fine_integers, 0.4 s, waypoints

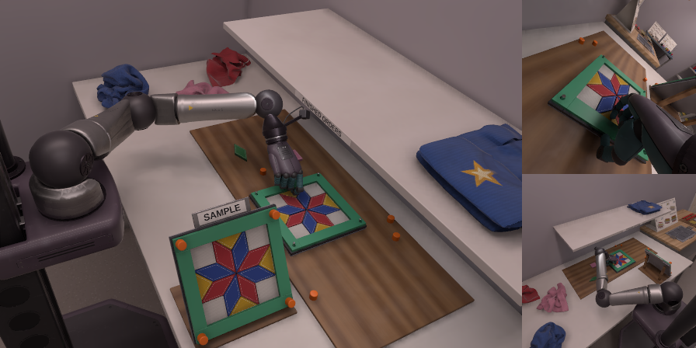R 595 -26 19, 0 -2 -100, 1 -100 2, 20, tips 18 23 108, 17 69 107, 6 45 62, -10 43 56, -22 41 51. Base. Camera 52 -810 851, 39 67 -64, 89 -45 7
59520,-2552,1858,31210,215,23,1967,1815,2251,10755,1699,6909,10747,649,4528,6247,-989,4283,5573,-2167,4150,5100,0,0,0

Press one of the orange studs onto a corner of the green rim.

59468,-2471,2438,31143,444,31,1730,1708,2595,10621,1700,6724,10749,649,4378,7138,-981,4049,6424,-2119,3926,5764,-29,3,0
